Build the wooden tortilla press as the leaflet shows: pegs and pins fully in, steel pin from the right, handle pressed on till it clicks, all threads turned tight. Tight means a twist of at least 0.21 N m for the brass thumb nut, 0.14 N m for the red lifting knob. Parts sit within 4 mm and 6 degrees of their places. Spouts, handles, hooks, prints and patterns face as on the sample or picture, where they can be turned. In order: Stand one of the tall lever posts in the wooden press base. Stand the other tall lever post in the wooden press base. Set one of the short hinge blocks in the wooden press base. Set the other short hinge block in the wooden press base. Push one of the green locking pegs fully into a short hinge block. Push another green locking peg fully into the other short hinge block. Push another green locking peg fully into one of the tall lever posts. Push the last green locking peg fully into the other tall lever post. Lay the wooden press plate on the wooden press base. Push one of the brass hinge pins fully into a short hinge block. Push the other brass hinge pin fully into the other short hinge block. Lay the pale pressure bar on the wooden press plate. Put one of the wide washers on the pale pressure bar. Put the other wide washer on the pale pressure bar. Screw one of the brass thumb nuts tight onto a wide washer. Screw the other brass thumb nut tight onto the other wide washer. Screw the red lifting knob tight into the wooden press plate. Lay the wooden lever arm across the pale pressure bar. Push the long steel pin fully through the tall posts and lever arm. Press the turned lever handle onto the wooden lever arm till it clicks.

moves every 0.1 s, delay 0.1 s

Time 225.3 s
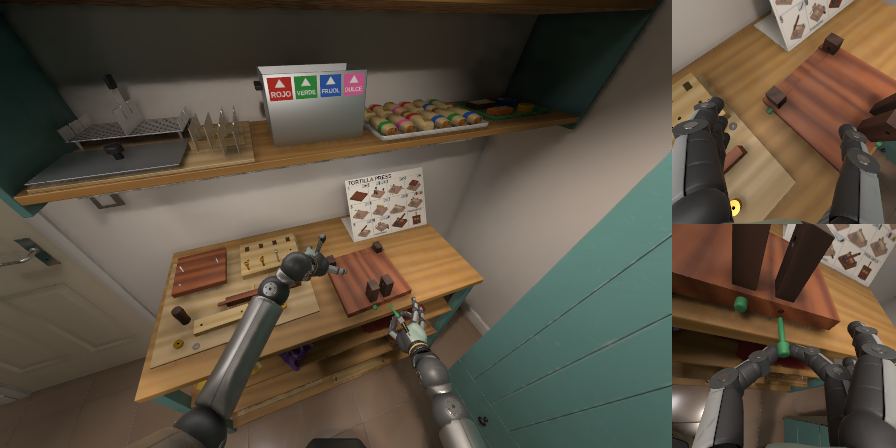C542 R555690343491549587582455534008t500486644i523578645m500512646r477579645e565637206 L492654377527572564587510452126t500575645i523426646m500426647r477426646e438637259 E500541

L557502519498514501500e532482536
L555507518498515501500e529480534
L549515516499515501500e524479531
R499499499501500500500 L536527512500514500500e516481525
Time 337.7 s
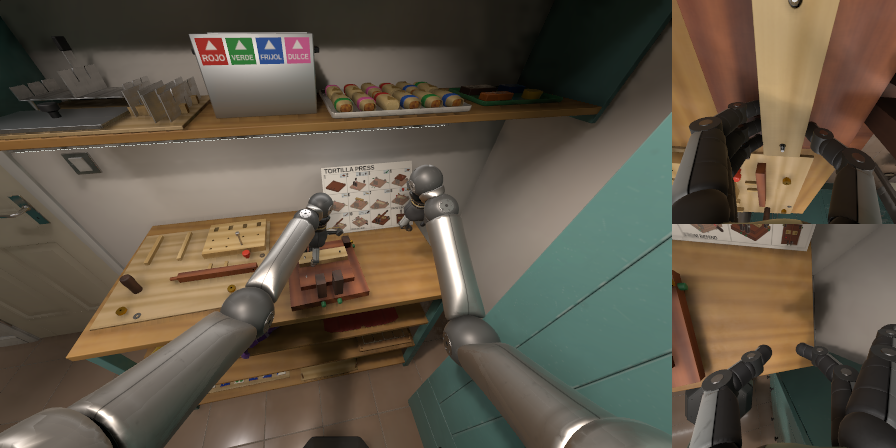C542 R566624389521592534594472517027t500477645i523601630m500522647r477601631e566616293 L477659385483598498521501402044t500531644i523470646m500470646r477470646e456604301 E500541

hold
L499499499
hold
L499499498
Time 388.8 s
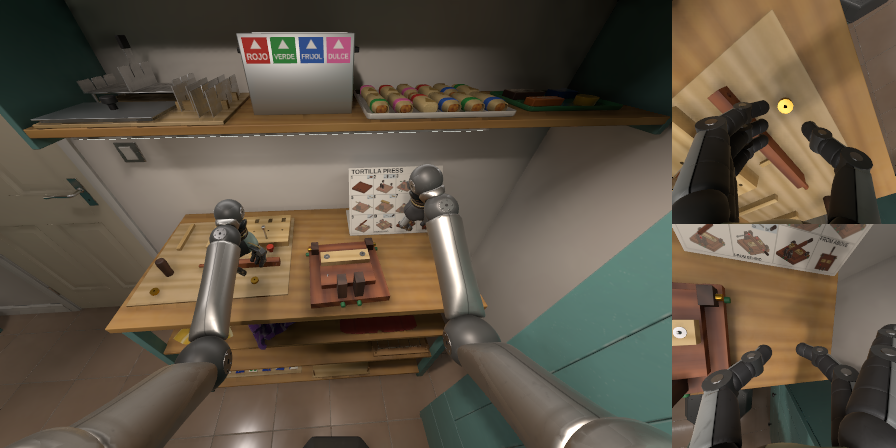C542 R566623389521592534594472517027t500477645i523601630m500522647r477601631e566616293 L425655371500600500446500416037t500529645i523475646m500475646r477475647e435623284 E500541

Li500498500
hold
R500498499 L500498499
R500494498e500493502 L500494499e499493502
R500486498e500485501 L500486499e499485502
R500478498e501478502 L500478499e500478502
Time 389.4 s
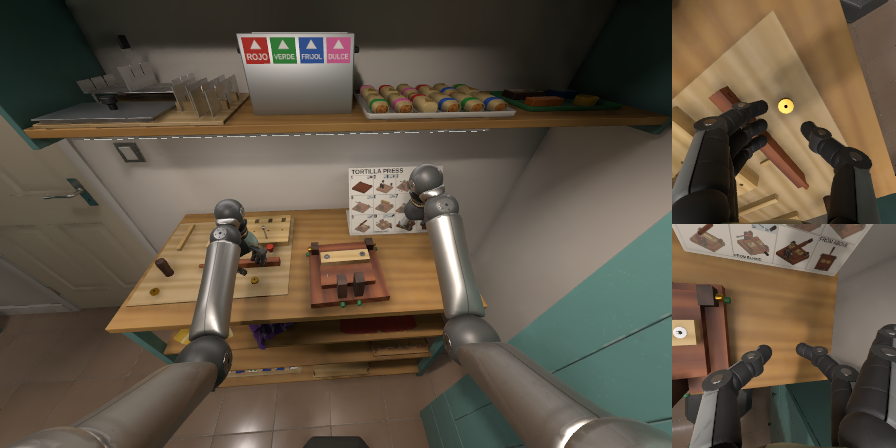C542 R566623389521592534594472517027t500477645i523601630m500522647r477601631e566616293 L425655371500600500446500416038t500529645i523473647m500473646r477473647e435623284 E500541

R500473498e500475503 L501473498e500476503
R500473499e500475504 L501473498e500476503
R500476499e500476503 L500476499e499477503
R500479499e500478502 L500479499e499478503
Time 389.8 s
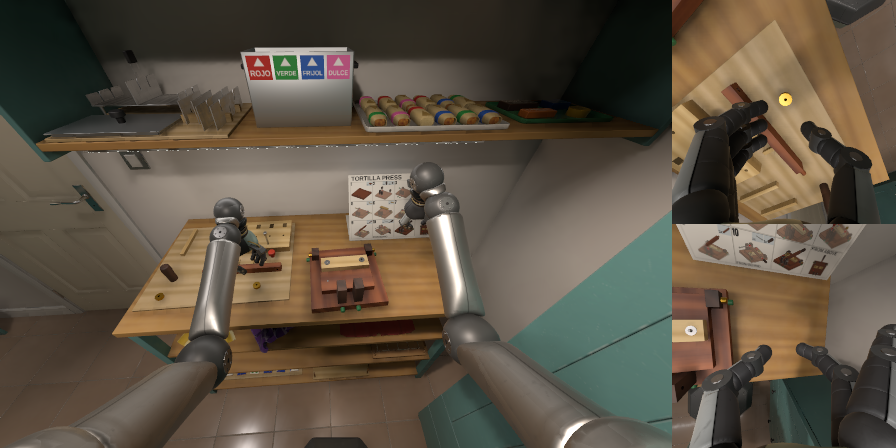C542 R566622389521592534594472517027t500477645i523601630m500522647r477601631e566616294 L425653371500600500446500416038t500529645i523473647m500473646r477473647e435623285 E500541

R500480499e500479501 L500480499e500478502
R500481499e501478501 L500481499e500478502
R500486498e502480499 L500486499e500479501
hold
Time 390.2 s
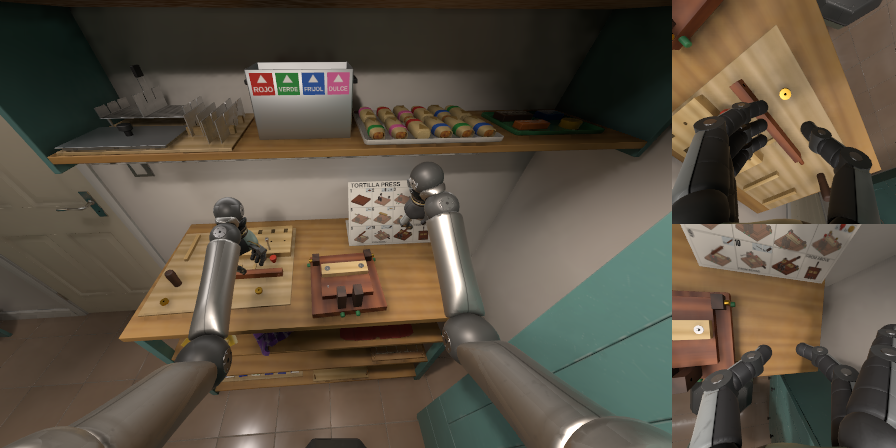C542 R566622389521592534594472517027t500477645i523601630m500522647r477601631e566616294 L425654371500600500446500416038t500529645i523473647m500473646r477473647e435623284 E500541

hold
hold
hold
R500498499
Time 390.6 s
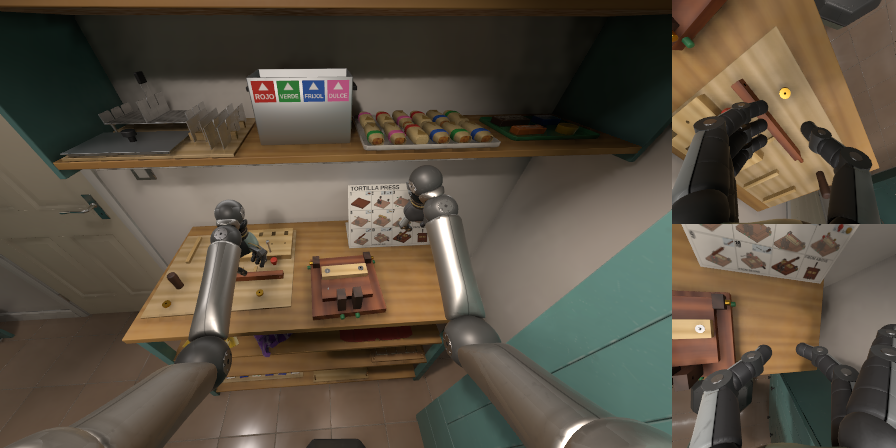C542 R566624389521592534594472517027t500477645i523601630m500522647r477601631e566616293 L425655371500600500446500416038t500529645i523473647m500473646r477473647e435623284 E500541

L500500498
L500507498
L500517498
L500532498
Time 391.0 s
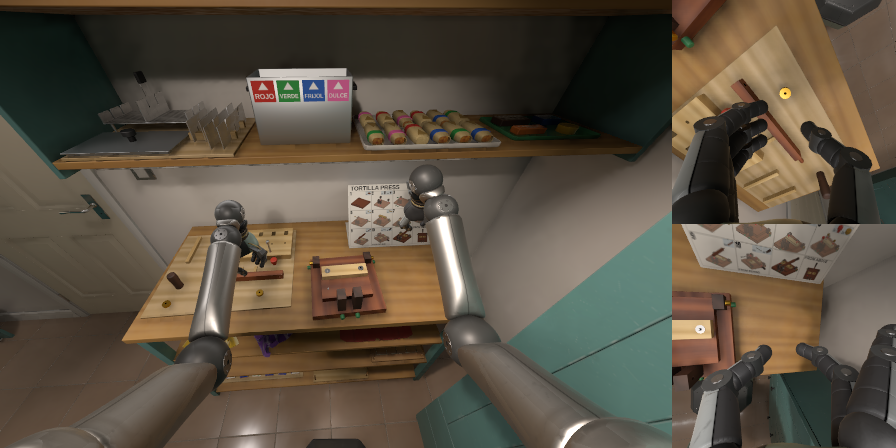C542 R566623389521592534594472517027t500477645i523601630m500522647r477601631e566616293 L425657371500600500446500416038t500529645i523473647m500473646r477473647e435624284 E500541

L500543499
L500549498
L500546498
L500534498
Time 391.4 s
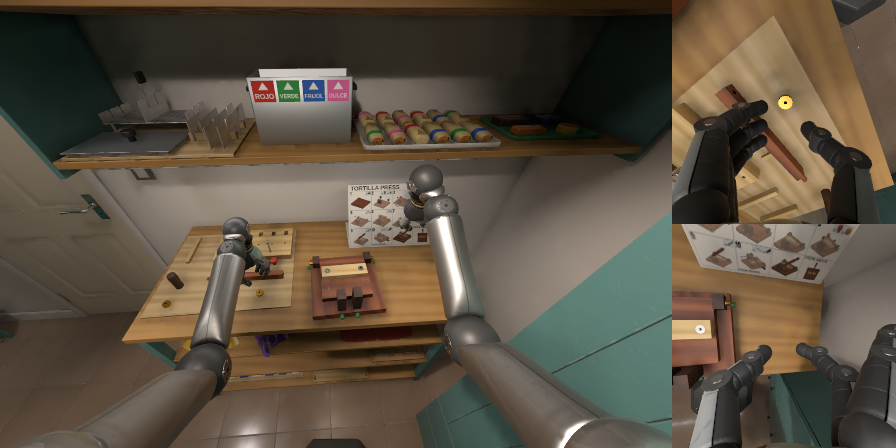C542 R566623389521592534594472517027t500477645i523601630m500522647r477601631e566616293 L425674371500600500446500416038t500529645i523473647m500473646r477473647e435626281 E500541

L500521498
L500509498
hold
hold
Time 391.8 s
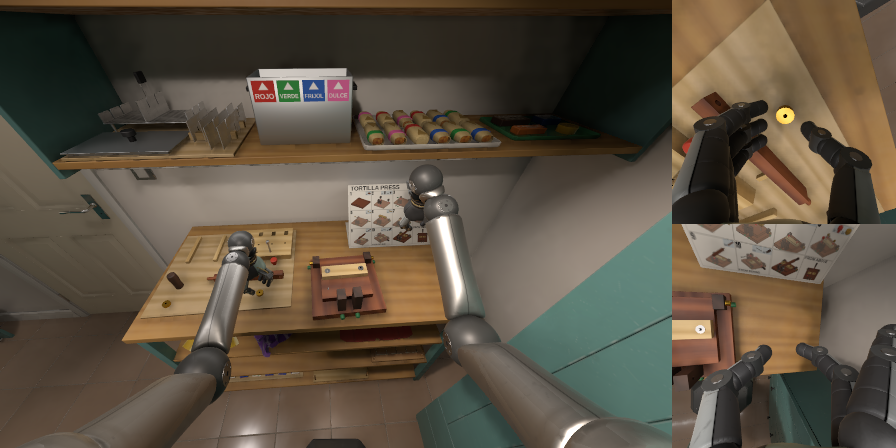C542 R566623389521592534594472517027t500477645i523601630m500522647r477601631e566616293 L425685370500600500446500416038t500529645i523473647m500473646r477473647e435626280 E500541

L499503499
L498509499
L498515499
L498518499501499500500t500499500i500502500m500501500r500502500
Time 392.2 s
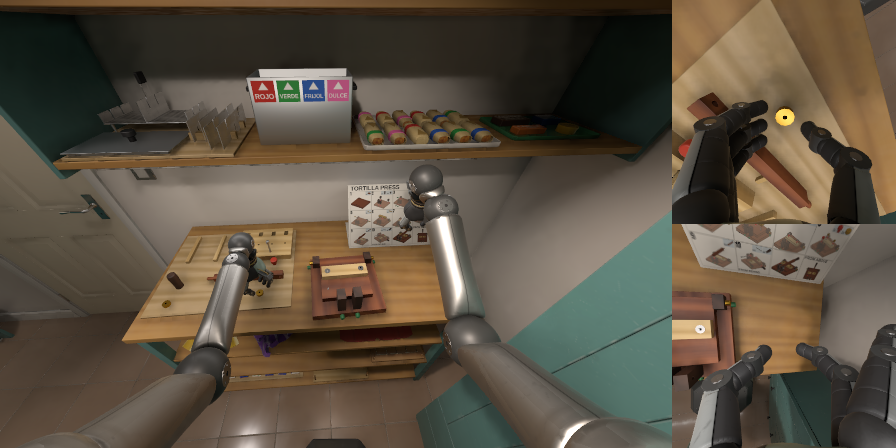C542 R566623389521592534594472517027t500477645i523601630m500522647r477601631e566616293 L424687370500600500446500416038t500529645i523473647m500473646r477473647e435626280 E500541

L498516499t500495500i500505500m500505500r500505500
L499511499t500492500i500508500m500508500r500509500
L500506499t500490500i500505500m500510500r500505500
Lt500495500i500505500m500504500r500505500
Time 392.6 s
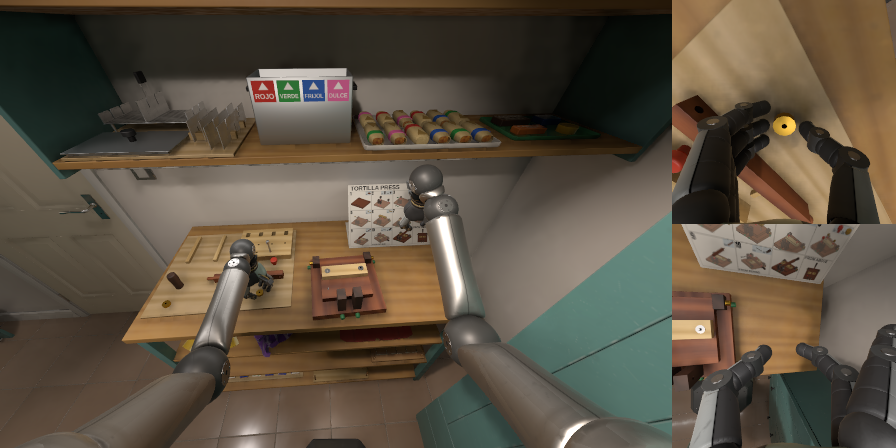C542 R566623389521592534594472517027t500477645i523601630m500522647r477601631e566616293 L424694371500600501447501415031t500525645i523477647m500477646r477477647e435626280 E500541

Lt500495500i500505500m500504500r500505500
Lt500496498i500502499m500502499r500503499
Lt500491496i500503498m500506498r500504498
Lt500486495i500505498m500508497r500505498
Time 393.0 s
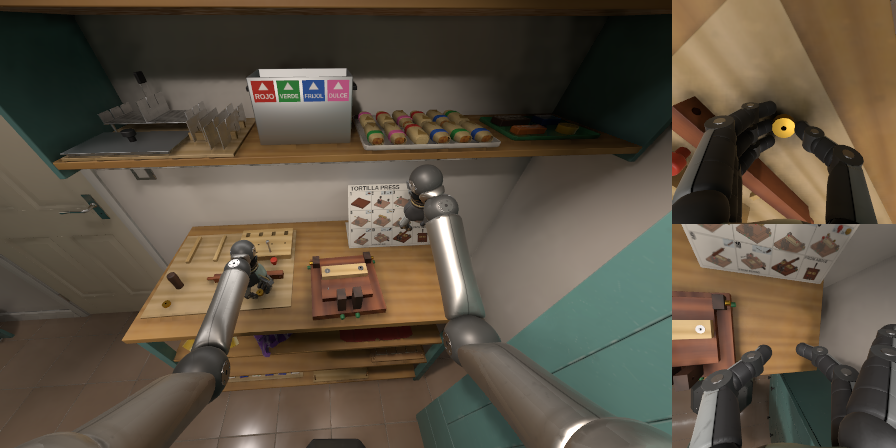C542 R566623389521592534594472517027t500477645i523601630m500522647r477601631e566616293 L423695371500600501447501416023t500521645i523483646m500480647r477483647e435626280 E500541

Lt500488496m500510497
Li500504499m500512496r500504499
Li500503500m500515496
Lt500491497r500503500
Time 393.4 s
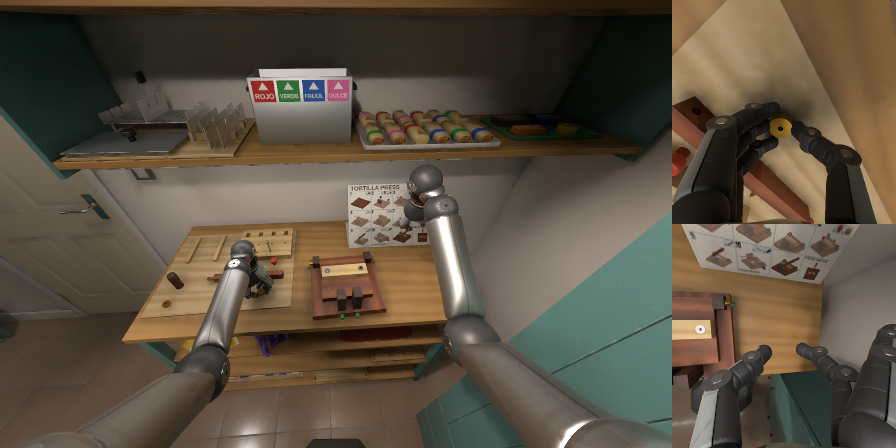C542 R566623389521592534594472517027t500477645i523601630m500522647r477601631e566616293 L424695371500600501447501416021t500516643i523488644m500478647r477488645e435626280 E500541

R499500499 Li500502500r500502500
R494506499500500501500 L500495499t500490497m500516495
R486514499500501503500 L501489499
R474526499500501505500 L504477499500499500500
R464536499499501506500 L508465500500497500500
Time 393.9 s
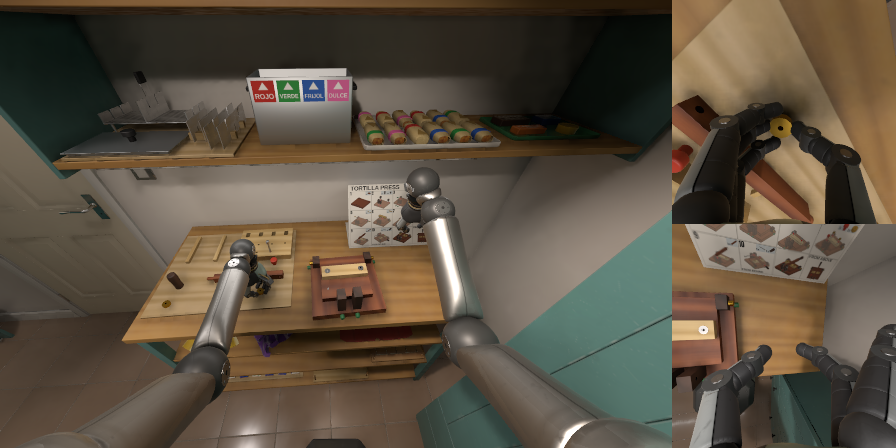C542 R563627389519592533595474517027t500477645i523601630m500522647r477601631e565617292 L424693371500600501447501416021t500516644i523490644m500478647r477490644e435626280 E500541

R459543499499501507500 L514452501500495500500
R457544500499501507500 L521446502500494500500t500492497m500514496
R458544500499502507500 L531450503499493500500m500513496
R461540500499502507500 L540460503499492500500t500493498i500499500m500514496
